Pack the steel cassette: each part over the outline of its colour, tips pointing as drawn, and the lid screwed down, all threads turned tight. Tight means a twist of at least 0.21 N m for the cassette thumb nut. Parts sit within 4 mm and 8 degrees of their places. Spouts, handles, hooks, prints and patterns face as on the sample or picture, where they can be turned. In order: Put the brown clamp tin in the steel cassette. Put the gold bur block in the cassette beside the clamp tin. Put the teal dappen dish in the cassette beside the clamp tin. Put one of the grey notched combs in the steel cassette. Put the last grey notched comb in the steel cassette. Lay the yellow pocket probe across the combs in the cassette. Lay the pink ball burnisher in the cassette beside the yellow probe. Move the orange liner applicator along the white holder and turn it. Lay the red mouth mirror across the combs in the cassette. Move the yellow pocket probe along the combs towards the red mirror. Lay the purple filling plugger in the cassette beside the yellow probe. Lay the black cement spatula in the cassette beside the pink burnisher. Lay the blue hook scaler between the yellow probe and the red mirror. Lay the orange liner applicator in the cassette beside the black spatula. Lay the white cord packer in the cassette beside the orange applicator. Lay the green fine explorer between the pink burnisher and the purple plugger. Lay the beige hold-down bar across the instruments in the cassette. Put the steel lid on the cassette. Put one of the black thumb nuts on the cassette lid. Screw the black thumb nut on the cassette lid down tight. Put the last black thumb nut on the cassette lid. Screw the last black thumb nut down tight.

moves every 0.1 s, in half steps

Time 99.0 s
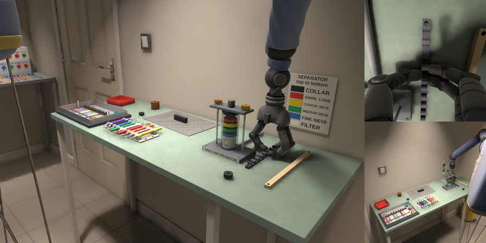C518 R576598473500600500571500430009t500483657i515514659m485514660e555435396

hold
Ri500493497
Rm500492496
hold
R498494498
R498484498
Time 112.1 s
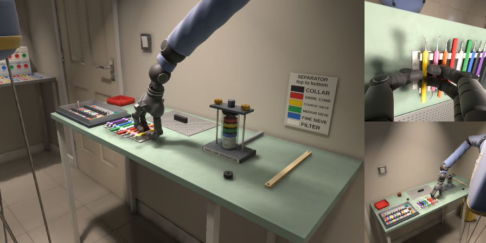C518 R464593511474593525434464566006t500484659i515512660m485512661e551451426

Rt500505497i500497498m500496497
Rm500496498
hold
hold
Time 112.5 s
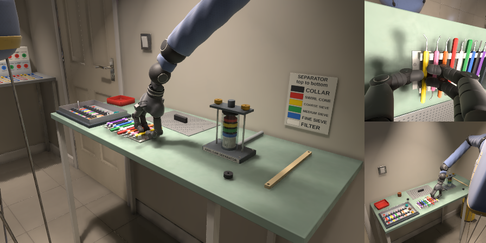C518 R464593511474593525434464566004t500485658i515512660m485512660e551451426

R498486498
R498472498
R498456498
R494446503500496500500
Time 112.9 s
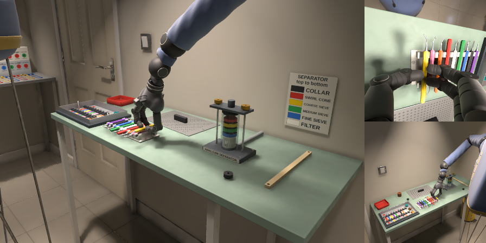C518 R464587511474593525434464566004t500485658i515512660m485512660e552449424

R478446520498476496500e499482526
R458454541493456493500e486494578
R444472560493440487500e470526612
R435488567492432485500e457540629
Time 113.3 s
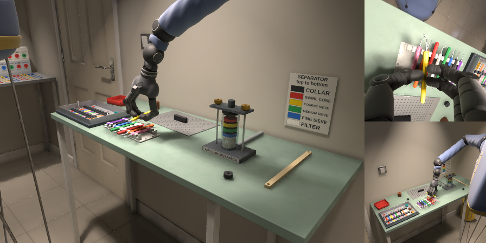C518 R455579520474596513413471540004t500485658i515512660m485512660e549449437

R431498566492428485500
R431496566496426484500
R430498564498426482500
R428496564502426482500
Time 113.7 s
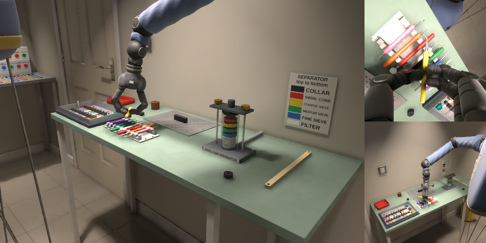C518 R441579534482598498402482489004t500485658i515512660m485512660e536454468

R425496568504424481500e407494645
R421498573508418481500
R416498577510414481500
R416498575514412482500
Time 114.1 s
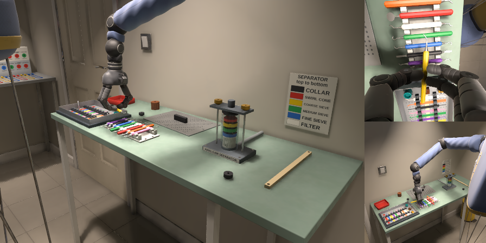C518 R425580550497600498426496433004t500485658i515512660m485512660e515453497

R416496575516410484500e405486593
R417496575519410488500e416484575
R417496573521412492500e430484558
R419500573522412496500e446488542
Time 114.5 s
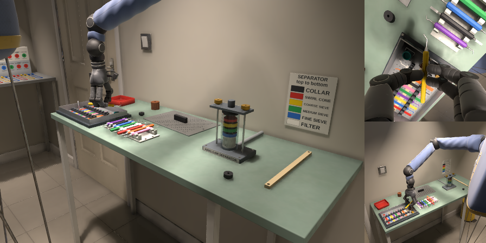C518 R408579567502599512483512402004t500485658i515512660m485512660e496449514

R421504573522414500500e463492528
R425512572523416504500e476500517
R429518570521418508500e483506510
R434524563519424510500e492524501
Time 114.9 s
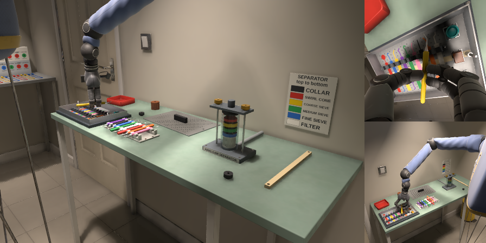C518 R392583583489597523543525413004t500485658i515512660m485512660e488448520

R446522556517436510500e496534496
R458518543513452509500
R471510527507468507500
R483506514505482506500
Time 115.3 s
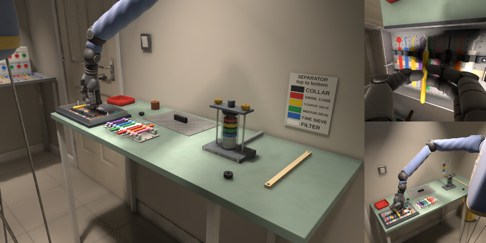C518 R383586592477595524567533433004t500485658i515512660m485512660e485452522

hold
R498498498
R498496498500500502500
hold
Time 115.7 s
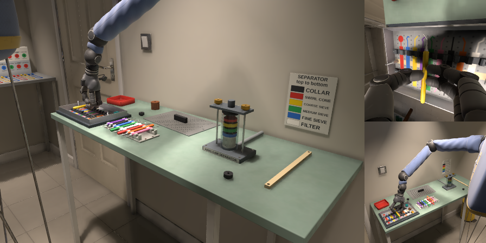C518 R383587592476594524567534434004t500485658i515512660m485512660e485452521

hold
R500512498502500500500
R502524498
R500526498502500500500
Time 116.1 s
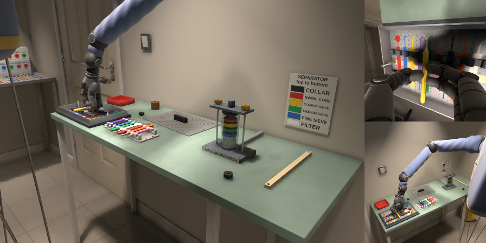C518 R383590592476594525567535435004t500485658i515512660m485512660e485454521

R500520500
R500518498
R498514498
hold
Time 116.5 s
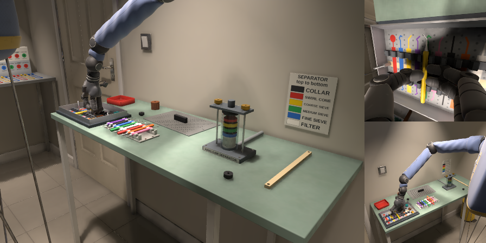C518 R383594592476594525567535435004t500485658i515512660m485512660e484457520

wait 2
Rt500503499m500497499
Rt500501500i500499500m500499500
Rt500499500i500501500m500501500
Rt500498500i500502500m500502500
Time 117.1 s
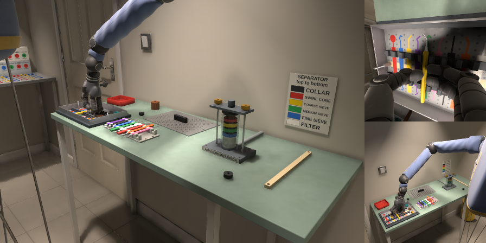C518 R383594592476594525567535435006t500484659i515512660m485512660e484457521

Rt500497500i500503500m500503500
hold
Rm500502500
Rt500501500i500501500m500502500
R498500498500500498500t500499500i500503500m500504500
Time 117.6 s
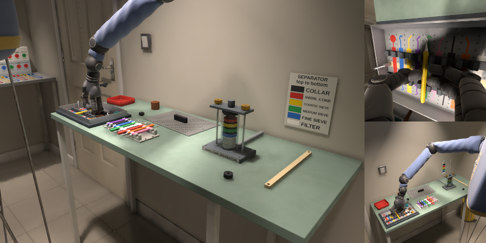C518 R383594592476594525567535435010t500482659i515515660m485514660e484457521

R498500498491500489500
R496498500480500480500i500503500m500504501
R492496503473500473500i500502500m500504501e401492551
R492496501466500465500i500501500m500501500e371494556
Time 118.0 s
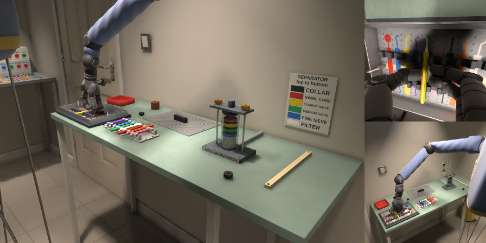C518 R384595592485597516570522432014t500481658i515517660m485518660e472455527

R492496499464500464500
R492494501466500465500m500499500
R494494499468502467500
R496494498473502471500e346504528
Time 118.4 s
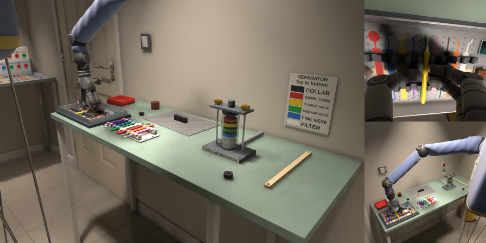C518 R383595592511599489571485431015t500481658i515518660m485518660e443455537

R496494498477500476500t500504500i500496500m500496500
R496494498488500485500t500505500m500495500
R496496496495500492500i500496500m500495500
Rt500504500i500496500m500495500
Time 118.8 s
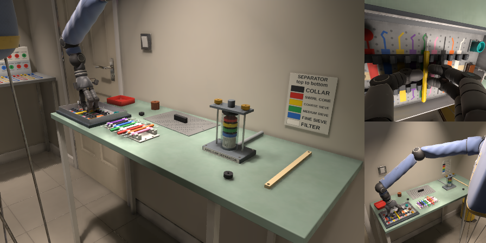C518 R383594592521595479568470433007t500485659i515514660m485514660e426455539

Rt500499500i500496501m500495500
Ri500495501m500500499
Rt500501499i500500499m500499499
Rt500504498i500500499m500499499
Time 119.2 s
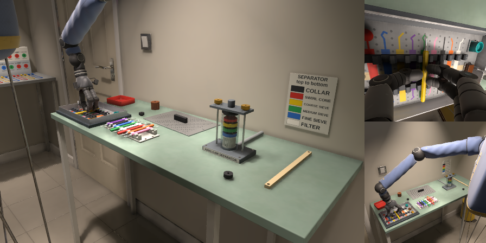C518 R383594592522595478568470433006t500484659i515511660m485512660e425455540

R498500498502500502500m500498499
R500498496509500509500i500499499m500497499
R502496496518500518500i500498499
R503496494527500527500e629474482
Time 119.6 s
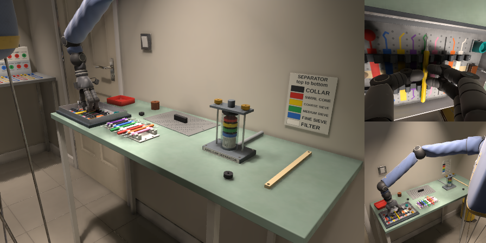C518 R383594592516598485569478431004t500485658i515513660m485512660e436453539

R503496494532500533500t500503499
R503496494534500537500m500497499
R499500494534502539500t500504498i500497499m500496498
R499500494534502537500t500505497
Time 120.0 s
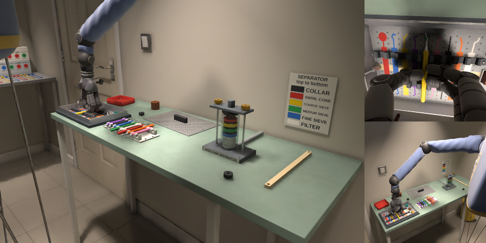C518 R383594592491599509571512430004t500485659i515512660m485512660e466451531

R499500494529500531500
R500502496523500524500t500503499i500498499m500497499
Rt500501500i500499500m500499500
Rt500499500i500501500m500501500
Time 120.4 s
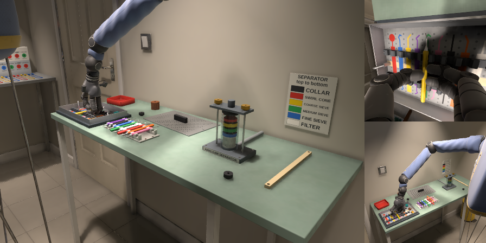C518 R383594592476594524567534434004t500485659i515512660m485512660e483456522

Rt500497500i500503500m500503500
Rt500497500i500503500m500503500
Ri500503500
Rm500502500
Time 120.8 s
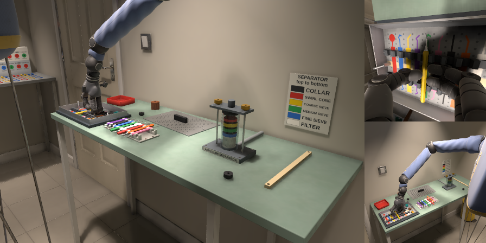C518 R383594592476594524567534434010t500482659i515514659m485514660e483456521

Rm500502500
R498498498498500498500t500498500i500504500m500504500
R498498498491500489500
R496498500480500480500i500504500
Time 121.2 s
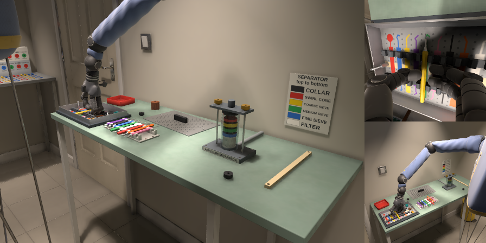C518 R383595591480596519568528433015t500481659i515518659m485518660e480455523

R492496503471500471500i500501500e393490554
R492494505466500463500
R494494503466500463500
R494494503468498465500i500499501
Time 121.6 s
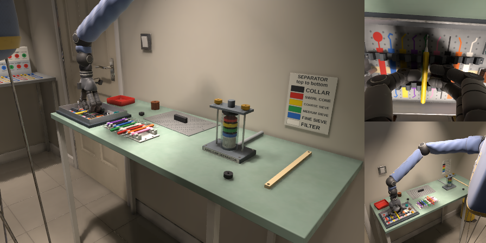C518 R383595592503600496571495430016t500480659i515518659m485518660e456452534

R496496500470498467500
R496494500475500471500
R496494498479500476500t500505500i500495500m500495500
Ri500495500
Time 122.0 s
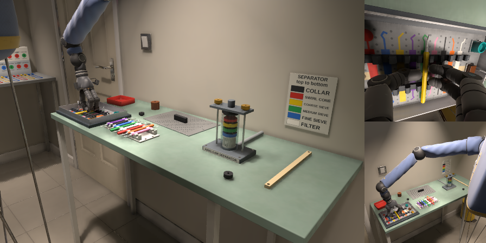C518 R383594592520596479568471433011t500483659i515516660m485516660e429454539

R498496498497500494500t500505500i500495500m500495500
Rt500504500i500495500m500495500
Rt500498500i500500499m500495500
Rt500500499i500499499m500499499
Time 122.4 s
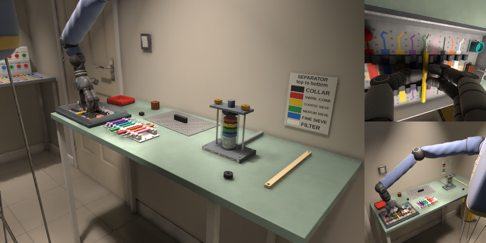C518 R383594592521595479568470433006t500484659i515513660m485512661e426455540

Rt500502497i500498498m500499498
Rt500505497i500496498m500499498
R498498498502500502500
R500496496511500511500m500497499
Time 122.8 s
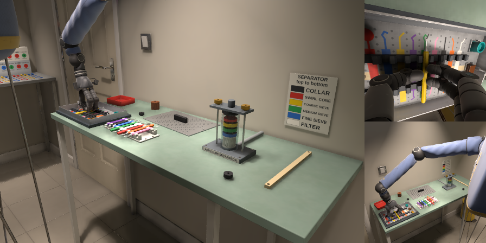C518 R383594592520596480568472433005t500485658i515512660m485513660e426455540

R502494496520500520500
R503494494527500529500i500496499e633478480
R501494494532500535500t500504499
R501496494534500537500
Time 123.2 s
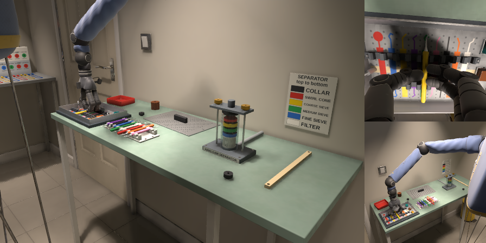C518 R383594592500600501571501430004t500485658i515512660m485512660e453450535

R501500494536500536500
R500500496534502535500
R500500496527502531500
R500500496518500522500
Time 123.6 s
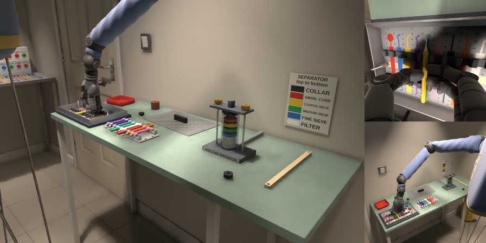C518 R383594592478595522567531433004t500485659i515512660m485512660e479455524

R500500498511500511500
hold
hold
R498498498m500497499
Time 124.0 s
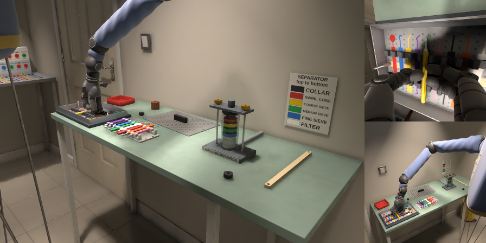C518 R383594592475594525567535434004t500485658i515512660m485512660e483456521

Rt500501499i500499499m500499499
Rt500499500i500501500m500501500
Rt500498500i500502500m500502500
Rt500497500i500503500m500503500
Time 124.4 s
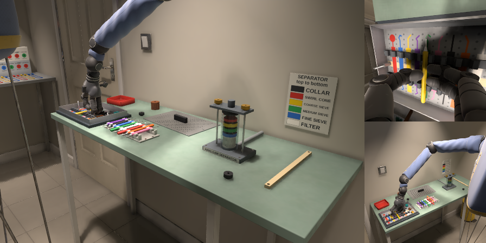C518 R383594592475594525566535434007t500484659i515513660m485513660e484456521

Ri500503500m500503500
Rt500498500
Rt500499500i500502500m500502500
R498496498i500502500
R498486498i500502501
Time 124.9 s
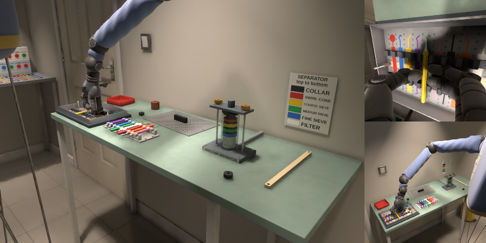C518 R383594592475594525567535434012t500482658i515515660m485516659e484456521

R498474498t500501500
R498458498i500501500
R500446496e512466501
R516438482e525458493
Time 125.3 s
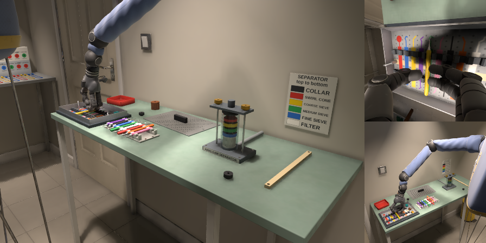C518 R383587592475594525566535434012t500482658i515516660m485516660e486451521

R534440462
R556460442498500500500
R574484424
R584496417
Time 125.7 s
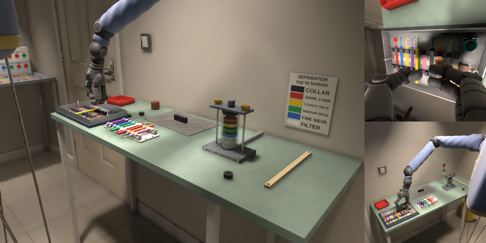C518 R395578580476594525566535434012t500482658i515517660m485516660e500444512

R583500415498498498500
R581500415e575490432
R580498417e575484428
R582498417
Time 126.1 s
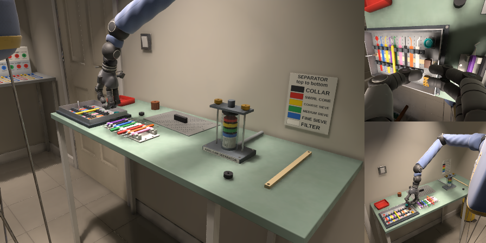C518 R413579562476594524567534434012t500482658i515517660m485516660e517442497

R581498415
R583500415498500498500
R583498415
R582500417e564490401
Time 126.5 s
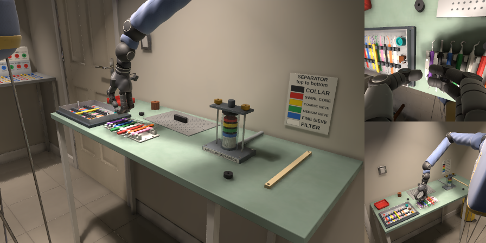C518 R432579544477594524567533434012t500482658i515517660m485516660e533441477

R582504417e558488399
R582512417498500498500
R580518417
R571522426e541520391
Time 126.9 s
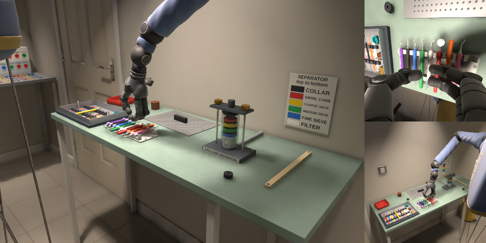C518 R450581526477595523568532434012t500482658i515517660m485516660e544439455

R561524435e533524398
R547520453e521512429
R531512469
R512504485
